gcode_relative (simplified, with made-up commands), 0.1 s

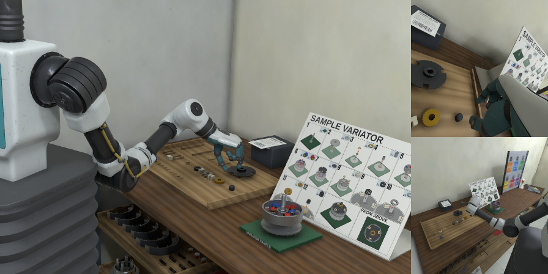R 586 -282 92, 10 -15 -98, 61 -77 18, 14, tips 15 26 124, 16 68 125, 6 43 74, -10 40 66, -21 39 60. Base. Camera -938 -1050 761, 82 47 -32, 51 -86 4

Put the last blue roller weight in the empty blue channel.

G91 G1 X2.8 Y4.8 Z-1.2 A-0.2 B-0.3 C-0.3 S14.2
